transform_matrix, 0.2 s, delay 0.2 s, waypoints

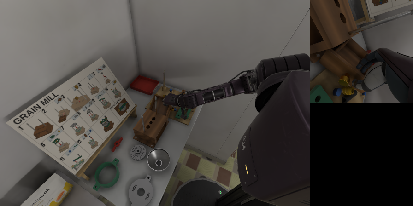R 370 -387 83, 8 -48 -88, 99 -5 12, 25, tips 13 20 104, 20 58 106, 5 58 105, -9 34 55, -18 33 50. Base. Camera 262 182 742, 22 -63 -74, -96 -29 -4
matrix: 0.103 0.992 0.078 0.370 0.878 -0.054 -0.476 -0.387 -0.468 0.118 -0.876 0.083; gripper: 0.025; thumb: 0.013 0.020 0.104; index: 0.020 0.058 0.106; middle: 0.005 0.058 0.105; ring: -0.009 0.034 0.055; little: -0.018 0.033 0.050
base: 0.000 0.000 0.000

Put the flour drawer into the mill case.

matrix: 0.104 0.991 0.078 0.371 0.877 -0.054 -0.477 -0.389 -0.468 0.118 -0.876 0.079; thumb: 0.013 0.021 0.104; index: 0.020 0.057 0.105; middle: 0.004 0.058 0.106
base: -0.001 0.000 0.000
